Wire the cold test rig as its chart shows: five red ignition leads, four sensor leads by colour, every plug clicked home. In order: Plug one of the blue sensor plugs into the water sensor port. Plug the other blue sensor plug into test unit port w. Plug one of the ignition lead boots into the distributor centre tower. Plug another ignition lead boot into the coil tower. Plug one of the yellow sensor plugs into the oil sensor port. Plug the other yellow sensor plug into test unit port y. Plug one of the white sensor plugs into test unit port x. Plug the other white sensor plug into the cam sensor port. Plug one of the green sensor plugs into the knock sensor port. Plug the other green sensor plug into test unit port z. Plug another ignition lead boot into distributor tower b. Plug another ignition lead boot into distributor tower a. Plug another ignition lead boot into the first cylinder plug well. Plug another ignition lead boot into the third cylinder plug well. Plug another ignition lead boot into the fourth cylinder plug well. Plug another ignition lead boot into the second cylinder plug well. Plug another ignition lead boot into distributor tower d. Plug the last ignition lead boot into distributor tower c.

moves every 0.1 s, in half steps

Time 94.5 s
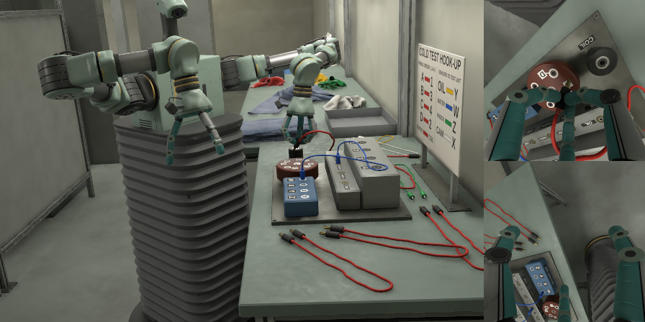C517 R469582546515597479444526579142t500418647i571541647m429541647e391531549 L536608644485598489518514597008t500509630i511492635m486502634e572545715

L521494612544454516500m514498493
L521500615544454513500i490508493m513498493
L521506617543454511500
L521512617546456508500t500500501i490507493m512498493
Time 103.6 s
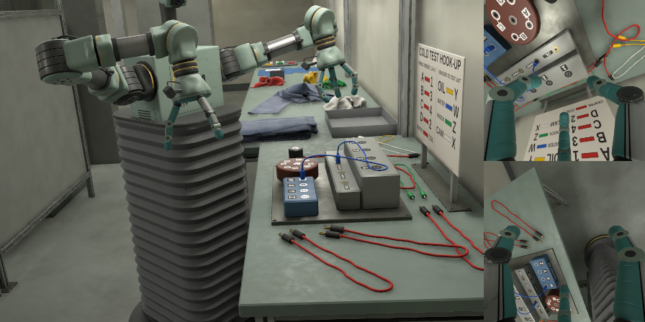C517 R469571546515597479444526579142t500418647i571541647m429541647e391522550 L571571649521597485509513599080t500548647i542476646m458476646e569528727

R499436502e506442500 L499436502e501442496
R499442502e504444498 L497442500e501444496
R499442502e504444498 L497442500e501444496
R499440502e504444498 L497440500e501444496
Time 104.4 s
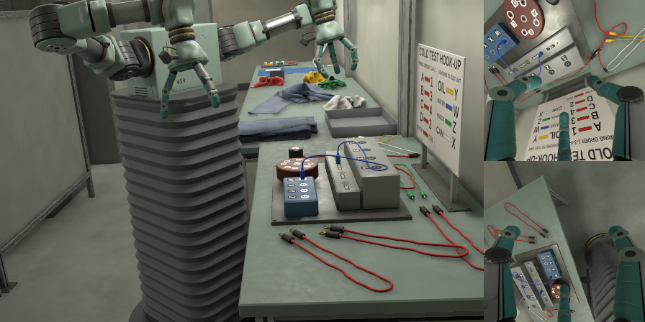C517 R469553546515597479444526579142t500418647i571541647m429541647e391503550 L571553649521597486509513599080t500548647i542476646m458476646e569509727

R499450502e505448497 L499450502e503450497
R499464502e505462497 L499464502e503462497
hold
hold
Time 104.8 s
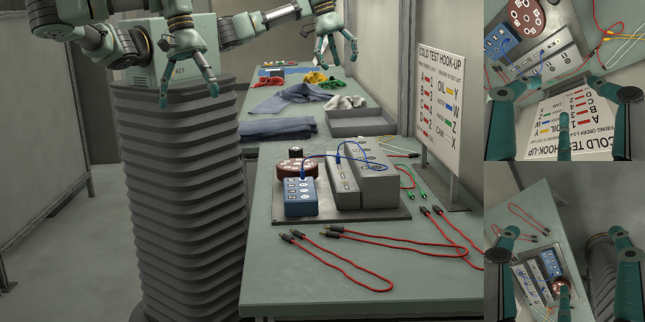C517 R469547546515597479444526579142t500418647i571541647m429541647e391496549 L571547649521597485509513599080t500548647i542476646m458476646e569501727

hold
hold
hold
hold
hold
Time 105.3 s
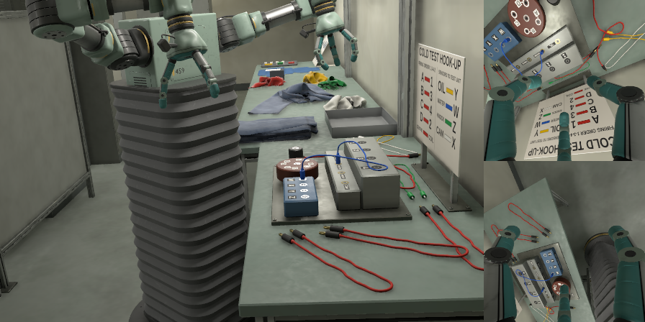C517 R469547546515597479444526579142t500418647i571541647m429541647e391496549 L571547649521597485509513599080t500548647i542476646m458476646e569501727

B498503507
B493510523
B487518542
B481524557
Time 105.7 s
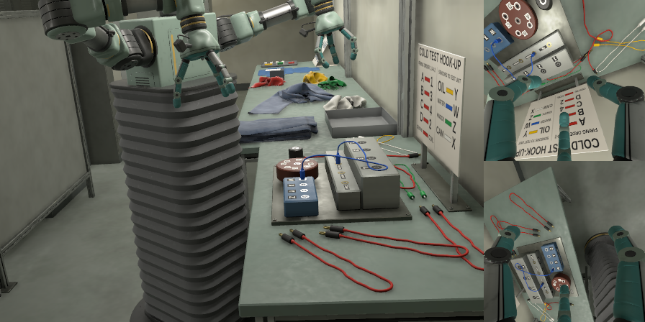C517 R477548550517597481440525576142t500418647i571541647m429541647e399496551 L573546659522597488504512599080t500548647i542476646m458476646e567501739

B478528566
B478529568
B480526562
B484521549
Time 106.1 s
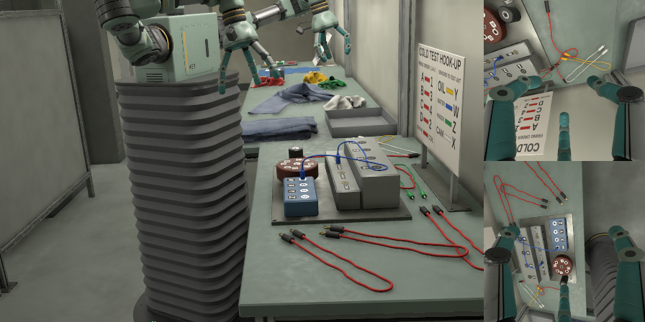C517 R504546581520597483426526562142t500418647i571541647m429541647e424496561 L576547706524597491484514598080t500548647i542476646m458476646e555501775

B490513532
B496505514
hold
hold
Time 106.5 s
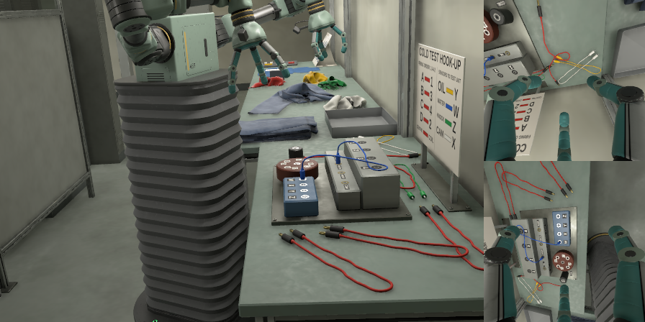C517 R508547583520597485424526559142t500418647i571541647m429541647e431496564 L575546712525597492480513597080t500548647i542476646m458476646e551501785

hold
hold
hold
hold
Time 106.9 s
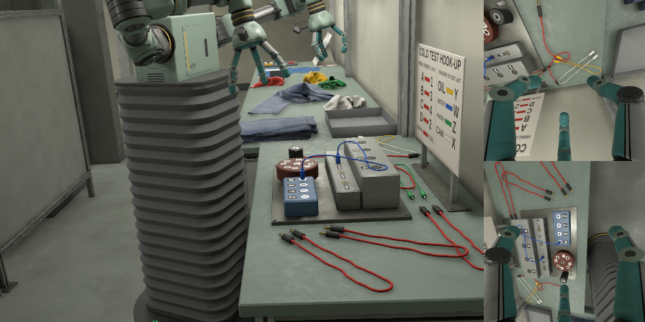C517 R508547584521597484424526559142t500418647i571541647m429541647e432496564 L575546713525597492480513597080t500548647i542476646m458476646e551501786

hold
hold
L495480496499494504500t500498500i499501500m501501500
L493464496499488510500t500491494i491505493m509505493
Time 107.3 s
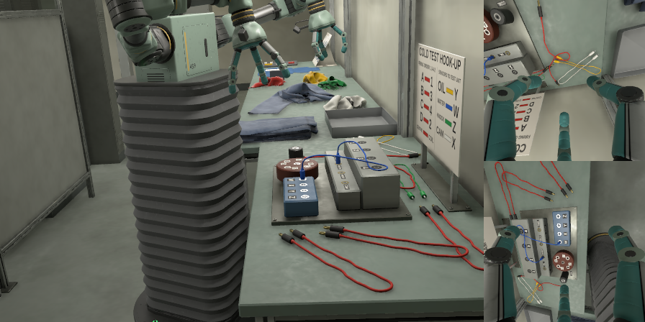C517 R508547584520597484424526559142t500418647i571541647m429541647e432496564 L575545712524597492479513597078t500547646i541476646m459476646e551501786

L485448493502474523500t500488491i490506491m510506491
L476448488503460534500t500489489i489507488m511506488
L467460480505450541500t500488491i490506492m510506492
L461480475508444543500i490506495m510506495
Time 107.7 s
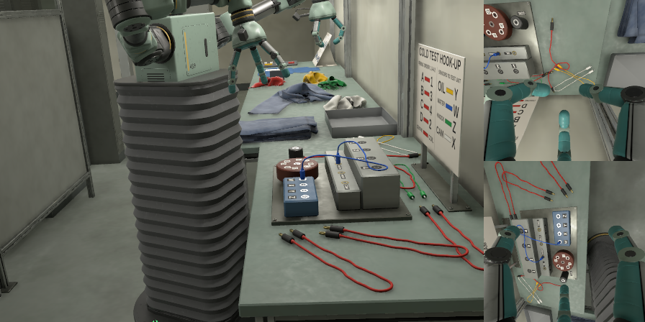C517 R508547584521597484424526559142t500418647i571541647m429541647e432496564 L571538710507600497457506590045t500531634i526485634m473485634e550493780

L458506472513444543500i491505498m509505498
L458528472516444543500t500498499i495503499m505503499
L458552472518446541500t500497500i496502500m504502500
L458572475519448540500t500495500i498501500
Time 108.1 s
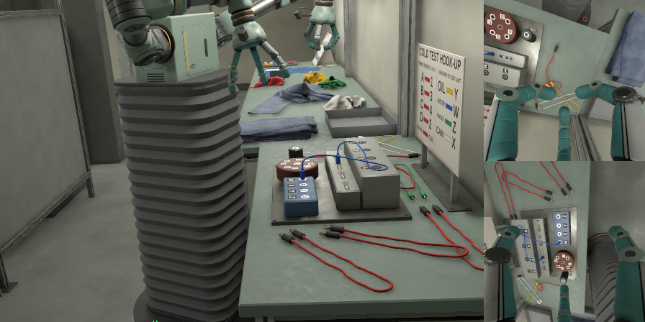C517 R508547584521597484424526559142t500418647i571541647m429541647e432496564 L564543705483598504432485572031t500526633i519489633m480489633e552488772

L460594476520452535500t500498500i499500500m501500500
L463610479523456532500t500496499i496502498m504502498
L466626482522460529500t500497500i499500500m501501500
L470636483522464527500t500498499i497502498m504503498
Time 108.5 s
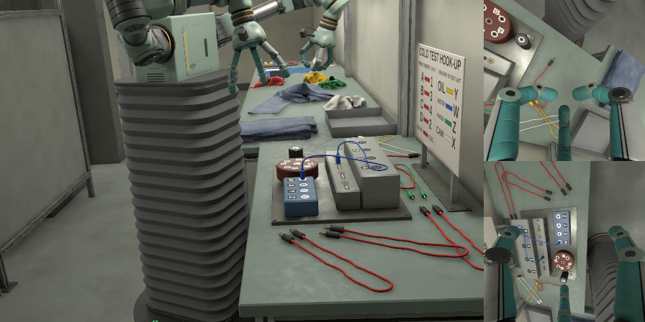C517 R508547584521597484424526559142t500418647i571541647m429541647e432496564 L558561702464593510422464551025t500521632i517490632m483490632e556494764

L473644485520468522500t500495497i493504496m507505496
L478650489519472521500t500500501i501500501m499499501
L481654492517476517500t500501501
L484658494515478516500t500502502
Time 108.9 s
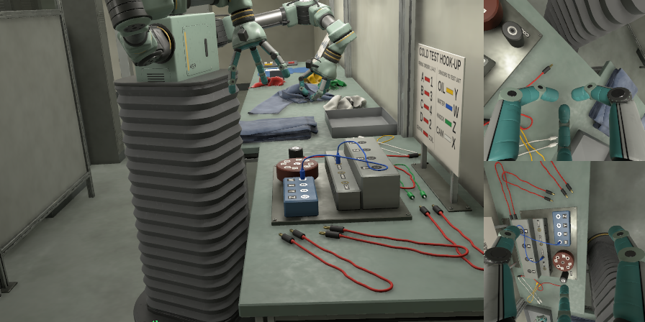C517 R508547584521597484424526559142t500418647i571541647m429541647e431496564 L554586700451586513420450533023t500521632i517491632m483490632e561509756

L487658494514482512500
L490660497512484510500i501499500
L491660498511488509500m499500500
L493658499508490506500e491632458
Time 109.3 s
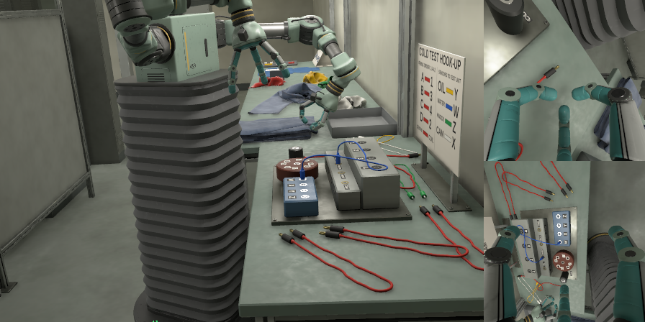C517 R508547584521597484424526559142t500418647i571541647m429541647e431496564 L552612699444581515422442522026t500521633i518490633m482489633e562526749

L494634500e486618470
L496602502503496500500
L497560503
hold
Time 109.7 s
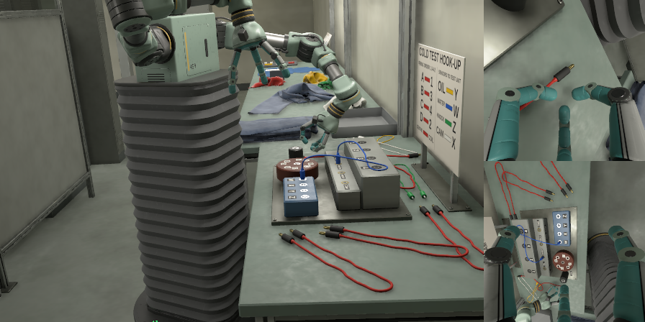C517 R508547584521597484424526559142t500418647i571541647m429541647e431496564 L552628699443581515422441519026t500521633i518489632m482490633e560542744

hold
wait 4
L500496503
hold
hold
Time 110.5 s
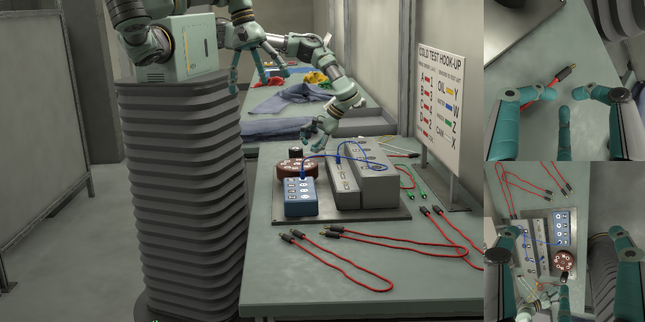C517 R508547584521597484424526559142t500418647i571541647m429541647e431496564 L552628699443581515421441519026t500521633i518489632m482490633e560543744

hold
L481506497
L464516493
L448526487
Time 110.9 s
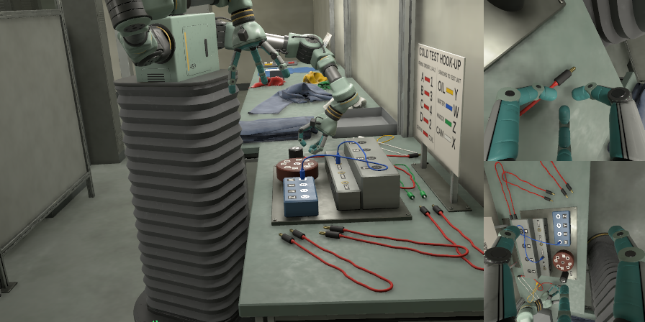C517 R508547584521597484424526559142t500418647i571541647m429541647e431496564 L549630698443581515421441519026t500521633i518489632m482490633e560544744

L445528488
L458530491
L474528496
L489522501
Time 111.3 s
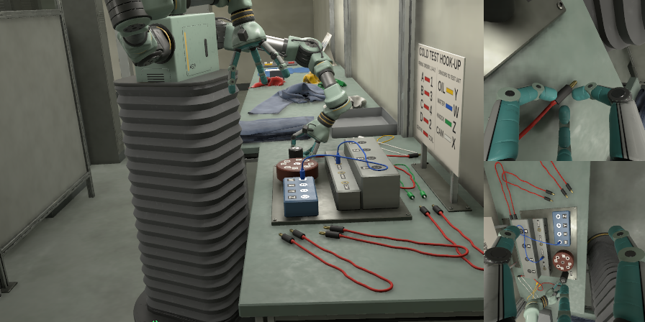C517 R508547584521597484424526559142t500418647i571541647m429541647e431496564 L543635696443581515422441519026t500521633i518489632m482490633e559547743

L496516502t500495500i497502500m504502500
L499508502i496503500m505503500
L499506502t500495500
L497504503t500496500i496502500m505503500
